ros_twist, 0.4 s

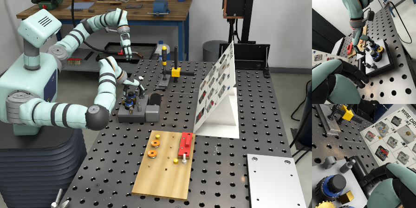R 509 12 97, 0 0 -100, 97 25 0, 52, tips 14 1 104, 18 66 105, 4 66 105. L 466 249 193, 0 0 -100, -36 93 0, 35, tips 13 -16 104, 18 -63 105, 3 -63 105. Camera 640 -1134 814, -2 83 -55, 100 -1 -5

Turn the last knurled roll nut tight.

right_twist: {linear: {x: 0.020, y: -0.056, z: -0.001}, angular: {x: 0.00, y: 0.00, z: 0.00}}
right_gripper: {position: 0.037}
right_thumb: {thumb_x: 0.008, thumb_y: 0.019, thumb_z: -0.001}
right_index: {index_x: 0.000, index_y: 0.000, index_z: 0.000}
right_middle: {middle_x: 0.000, middle_y: 0.000, middle_z: 0.000}
left_twist: {linear: {x: 0.002, y: 0.001, z: -0.001}, angular: {x: 0.00, y: 0.00, z: 0.00}}
left_gripper: {position: 0.035}
left_thumb: {thumb_x: 0.000, thumb_y: 0.000, thumb_z: 0.000}
left_index: {index_x: 0.000, index_y: 0.000, index_z: 0.000}
left_middle: {middle_x: 0.000, middle_y: 0.000, middle_z: 0.000}
